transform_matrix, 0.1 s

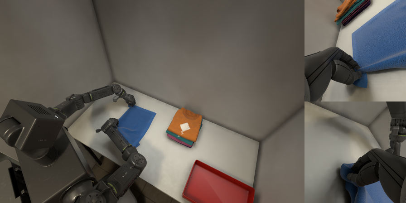R 352 256 44, 2 3 -100, 55 84 3, 4, tips 16 33 104, 18 49 106, 3 48 105, -11 45 102, -23 47 92. L 573 345 24, 3 -2 -100, -68 73 -4, 0, tips 14 -35 103, 18 -50 106, 3 -47 105, -11 -45 102, -23 -47 92. Base. Camera 206 -384 1069, 39 49 -78, 77 -64 -1
right matrix: -0.837 0.547 0.017 0.352 0.548 0.836 0.027 0.256 0.000 0.032 -0.999 0.044; gripper: 0.004; thumb: 0.016 0.033 0.104; index: 0.018 0.049 0.106; middle: 0.003 0.048 0.105; ring: -0.011 0.045 0.102; little: -0.023 0.047 0.092
left matrix: -0.730 -0.683 0.029 0.573 -0.684 0.729 -0.024 0.345 -0.005 -0.037 -0.999 0.024; gripper: 0.000; thumb: 0.014 -0.035 0.103; index: 0.018 -0.050 0.106; middle: 0.003 -0.047 0.105; ring: -0.011 -0.045 0.102; little: -0.023 -0.047 0.092
base: 0.000 0.000 0.000

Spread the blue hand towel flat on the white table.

right matrix: -0.837 0.547 0.017 0.350 0.547 0.836 0.027 0.256 0.001 0.031 -1.000 0.043; gripper: 0.016; thumb: 0.012 0.023 0.105; index: 0.018 0.055 0.106; middle: 0.003 0.056 0.105; ring: -0.011 0.055 0.102; little: -0.023 0.054 0.092
left matrix: -0.730 -0.683 0.029 0.570 -0.684 0.729 -0.024 0.351 -0.005 -0.037 -0.999 0.021; gripper: 0.018; thumb: 0.012 -0.021 0.105; index: 0.018 -0.056 0.106; middle: 0.003 -0.057 0.106; ring: -0.011 -0.052 0.101; little: -0.023 -0.054 0.092
